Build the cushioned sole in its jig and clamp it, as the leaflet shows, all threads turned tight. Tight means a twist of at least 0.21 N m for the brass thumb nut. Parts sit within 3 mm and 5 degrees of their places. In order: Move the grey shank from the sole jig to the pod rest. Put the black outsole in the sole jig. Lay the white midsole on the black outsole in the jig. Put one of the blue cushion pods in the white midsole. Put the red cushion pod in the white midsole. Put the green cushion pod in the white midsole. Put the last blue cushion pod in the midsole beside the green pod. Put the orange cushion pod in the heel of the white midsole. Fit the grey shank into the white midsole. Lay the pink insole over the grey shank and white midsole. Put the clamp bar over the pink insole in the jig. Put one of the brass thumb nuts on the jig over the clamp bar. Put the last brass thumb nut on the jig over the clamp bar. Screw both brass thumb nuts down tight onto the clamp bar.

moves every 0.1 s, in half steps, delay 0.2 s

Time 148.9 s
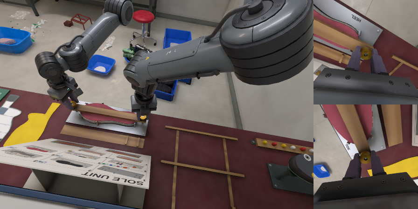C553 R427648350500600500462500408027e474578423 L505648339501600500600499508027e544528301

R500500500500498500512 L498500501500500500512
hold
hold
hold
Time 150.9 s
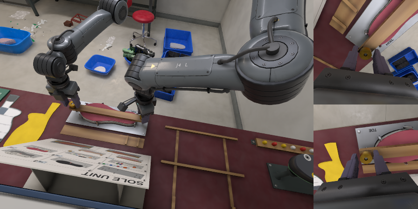C553 R427648350500600500599500513039e465579429 L504648339500600500445500583039e557541301

R500500500500398500500 L500500500500396500500e508514504
R501500502502398499500 L500500500500396500500
R500500500500398497500 L500500500500398500500
R499498498499398498500 L500500500500398500500
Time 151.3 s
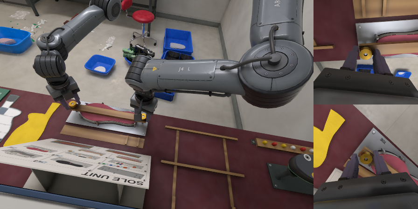C553 R427648350499600501562500579039e458574427 L504648339499600500402499519039e560545302

R500500500500398500500 L500500500500396500500
R500500500500398500500 L500500500500396500500
R500500500500400500500 L500500500500398500500e506514505
R500500500500400500500 L500500500500398500500
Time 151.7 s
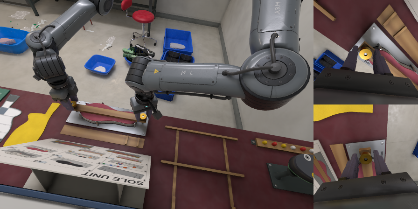C553 R427648350499600500487500599039e452567424 L504648339500600500417499444039e563549304

R500500500502398499500 L500500500500398500500
R500498500502398499500 L500502500500398500500
R500498500500398500500 L500500500500398500500
R500500500500398500500 L500500500500396500500e505512506
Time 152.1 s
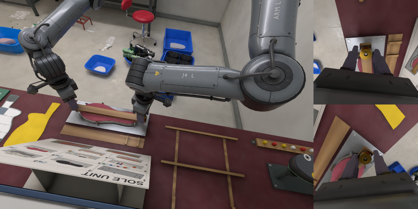C553 R427647350500600500421500562039e448561421 L504648339500600499480499402039e565553305

R500500500500398500500 L500500500500396500500
R500500497500398500500 L500500500500398500500
R500500500500404500500 L501500502500404500500
R501500502500442500500 L500500500500440500500
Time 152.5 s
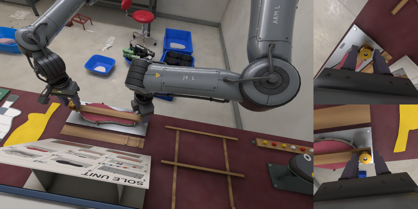C553 R427648350499600500401499488039e447557419 L504648339500600499555499417039e566556307

R500500500500480500500
L500500500
hold
hold
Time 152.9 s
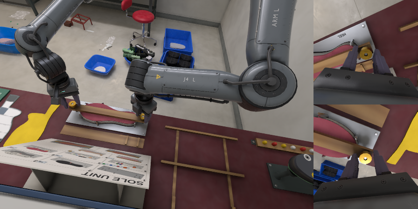C553 R427648350500600499407500462039e446555418 L504648339500600499575499434039e567557308

hold
R500500500500500500461 L500500500500500500461
hold
hold
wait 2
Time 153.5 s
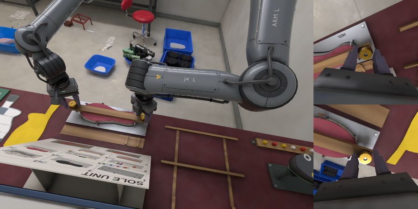C553 R427648350500600499407500462034e446555418 L504648339500600499575499434031e567557308

hold
R497500500500524500500 L500500500500524500500
R497500500500566500500e504514509 L500500500500564500500e493486493
R499500498500594500500 L500500500500592500500
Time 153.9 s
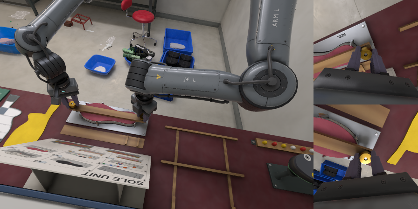C553 R427648350500600500406500465027e446555418 L504648339500600499574499432027e567557308

R499500498500602500500 L500500500500602500500
R499500498500604500500 L500500500500604500500
R497500500500604500500 L498500501500604500500
R497500500500604500500 L498500501500602500500e486480491
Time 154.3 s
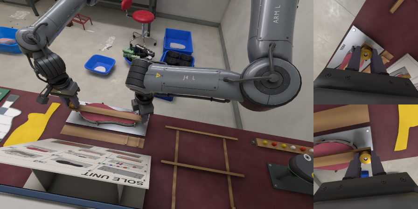C553 R427648350500600500405500532027e448559420 L504648339500600499514499401027e565554306

R497500500498604501500 L498500501500602500500
R497500500498604501500e518534519 L498500501500604500500
R497500500500604500500 L498500501500604500500
R497500500500604500500 L498500501500604500500
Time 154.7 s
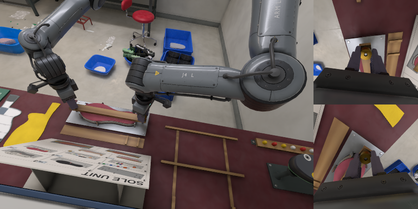C553 R427648350500600500465500594027e451565423 L504648339499600500432499427027e563550304

R497500500498602501500 L498500501500602500500
R497500500498602501500 L498500501500602500500
R497500500500604500500 L498500501500604500500e485478493
R497500500498602501500 L498500501500604500500
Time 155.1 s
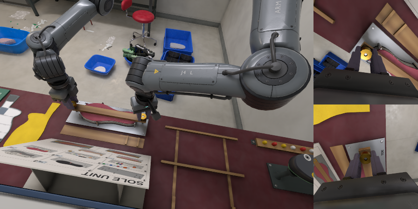C553 R427648350500600500533500595027e456571426 L504648339499600500401499486027e561547303

R498500501498602501500 L498500501500602500500
R498500501500602500500 L498500501500602500500
R498500501500602500500 L498500501500602500500
R498500501498602501500 L498500501500604500500e482478496
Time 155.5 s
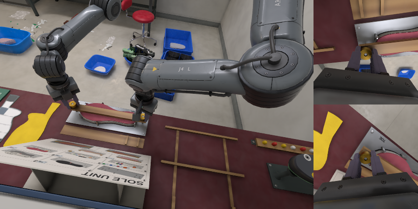C553 R427648350500600500590500543027e462577428 L504648339500600500420500560027e558542302

R498500501500602500500 L498500501500604500500
R498500501500602500500 L498500501500604500500
R500500500498602501500 L498500501500602500500
R500500500500602500500 L498500501500602500500e479476498
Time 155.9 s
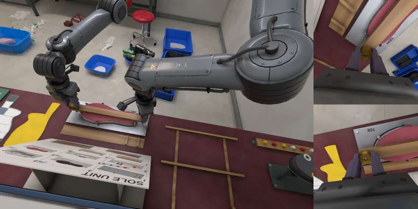C553 R427648350500600500594500467027e467579429 L504648339500600500487500599027e554538301

R500500500500600500500 L498500501500602500500
R500500500500602500500 L498500501500604500500
R500500500500602500500 L498500501500602500500
R500500500500602500500 L498500501500602500500
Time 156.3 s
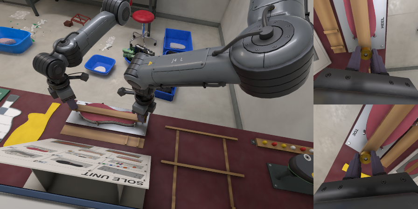C553 R427648350500600500543500410027e471580428 L504648339500600500560500580027e550533301

R500500500500602500500 L498500501500604500500e477476502
R500500500500578500500 L498500501500580500500
R500500500500536500500 L498500501500538500500
hold
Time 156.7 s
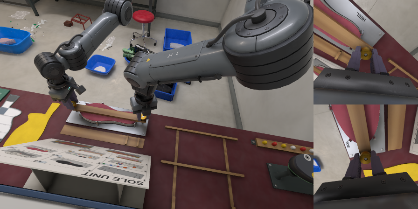C553 R427648350500600500464500407027e473578425 L505648339501600500599499511027e545529301

hold
R500500500500500500512 L498500501500500500512
hold
hold
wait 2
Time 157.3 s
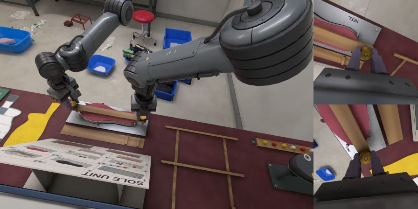C553 R427648350500600500460500408027e473578424 L505648339501600500600499506027e545529301

L502500499500498500500
R500500500500492500500 L502500499500492500500
R500500500500456500500 L500500500500456500500
R498500501500418500500 L500500500500416500500
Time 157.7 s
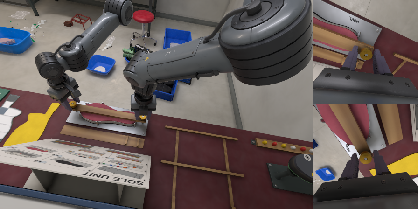C553 R427648350500600500461500408039e473578424 L504648339500600500600500507039e545529301

R498500501500400500500 L500500500500400500500e520520498
R500500500500398500500 L500500500500398500500
R500500500500398500500 L500500500500398500500
R500500500500398500500 L500500500500398500500
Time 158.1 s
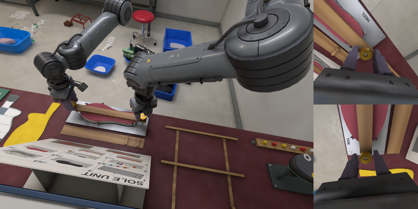C553 R427648350500600500522500402039e471580428 L504648339500600500577500563039e549533301

R498500501500398500500 L500500500500398500500e517518500
R499498498499398498500 L500502500500396500500
R499500498500398500500 L499500498500396500500
R500500500500398500500 L502500499500398500500
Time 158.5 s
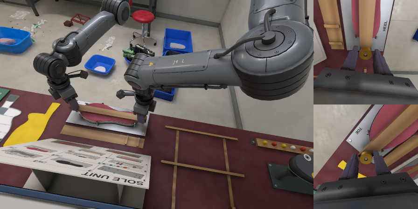C553 R427648350500600500585500447039e468580429 L504648339500600501510499599039e554538301

R500500500502398499500 L500500500500398500500
R500500500502400499500 L498500501500398500500e510514503
R500500500500400500500 L497500500500396500500
R500500500500398500500 L500500500500396500500
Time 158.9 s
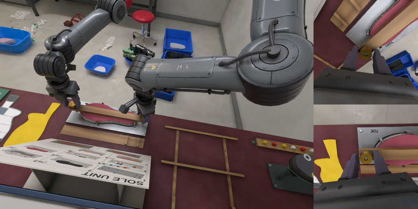C553 R427648350500600501598500522039e463577428 L504648339500600501437499577039e558542301

R500500500500398500500 L503500500499398498500
R500500500499398498500 L500500500499398498500
R500500500502398499500 L498500501500398500500
R500500500502398499500 L500500500500398500500e511514505
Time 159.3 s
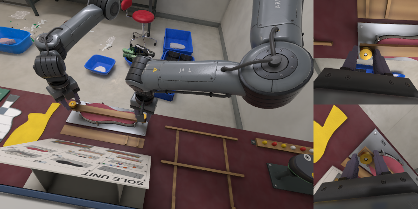C553 R427648350499600500545501589039e456572427 L504648339500600500400500500039e560546303

R502498499500398500500 L502500499500396500500
R500498500500398500500 L500502500500396500500
R498500501500398500500 L501502502500398500500
R498500501500400500500 L500500500500398500500e506512505
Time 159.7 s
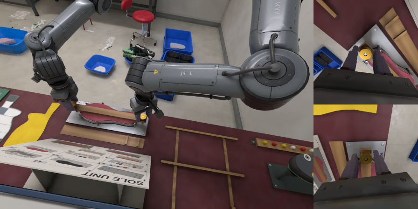C553 R427648350499600500478500597039e451565423 L504648339500600500423500436039e563550304

R500500500502400499500 L500500500500398500500
R502500499502398499500 L499500498500396500500
R500498497500398500500 L502500499500396500500
R500500500500396500500 L500500500500398500500
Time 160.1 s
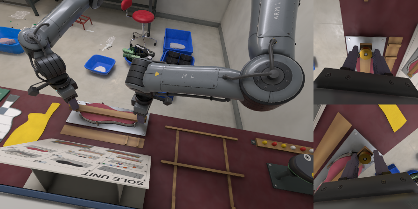C553 R427648350500600500416500554039e448559420 L504648339500600500490500401039e565554306

R500500500500398500500 L500500500500398500500
R500500500500406500500 L498500501500404500500e503510505
R500498500500442500500 L501500502500440500500
R500500500500480500500
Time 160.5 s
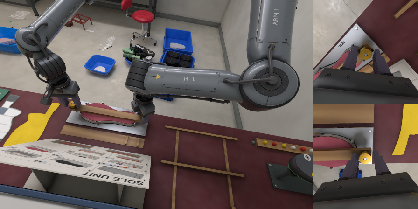C553 R427648350499600500402499479039e446555418 L504648339500600500563500422039e567557308

hold
hold
R500500500499500498461 L500500500500500500461
hold
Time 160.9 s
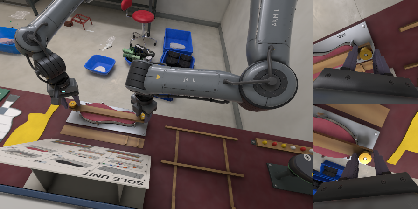C553 R427648350499600500407499463039e446555418 L504648339500600500575500434039e567557308

hold
hold
hold
hold
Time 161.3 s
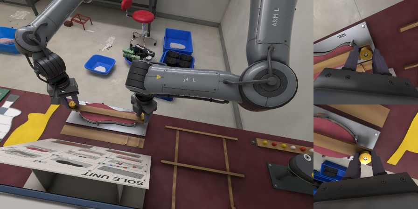C553 R427648350500600499407500462027e446555419 L505648339500600500575500434028e567557308

R499500498501508502500 L499500498500508500500
R499500498501544502500 L499500498500544500500
R499500498500582500500e507518510 L499500498500582500500
R499500498500600500500 L497500500500600500500
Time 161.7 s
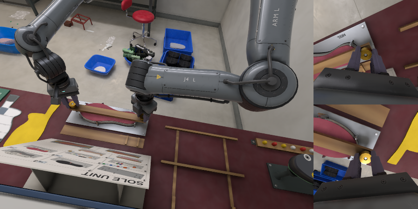C553 R427648350500600500403500476027e446556418 L505648339500600500565500424027e567557307

R499500498500604500500 L497500500500602500500
R499500498500604500500 L497500500500602500500
R499500498500604500500 L497500500500602500500
R499500498500602500500 L498500501500604500500e486480491
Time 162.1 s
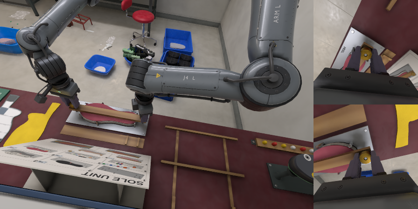C553 R428648350500600500409500542027e448560421 L505648339500600499504499400027e565554306

R497500500500602500500 L498500501500604500500
R497500500498604501500 L498500501500602500500
R497500500498604501500e522532516 L498500501500602500500
R497500500500602500500 L498500501500604500500
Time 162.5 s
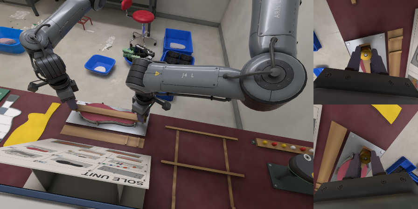C553 R428648350500600500465500594027e451565423 L505648339500600500432499427027e563550304

R497500500500602500500 L498500501500604500500
R497500500498602501500 L498500501500604500500e485480493
R497500500498602501500 L500500503500602500500
R497500500500602500500 L500500503500602500500
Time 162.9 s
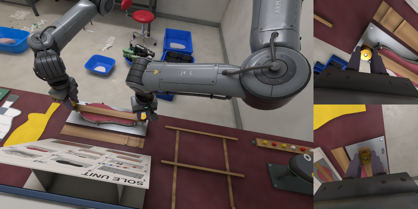C553 R428648350500600500551500586027e456572426 L504648339500600500400500506027e560546303

R498500501500602500500 L500500503500604500500
R498500501498604501500 L500500503500604500500
R498500501498602501500 L500500503500602500500e482478496
R498500501500602500500 L500500503500602500500
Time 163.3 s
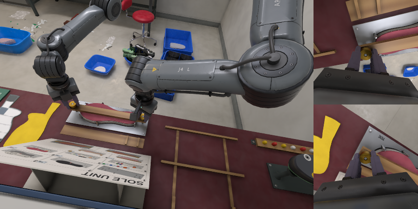C553 R427648350500600501594500534027e463577428 L504648339500600500427500568027e557542302

R498500501500602500500 L501500502500604500500
R498500501498602501500 L501500502500604500500
R500500503498602501500 L501500502500604500500e480476497
R500500503500602500500 L501500502500602500500
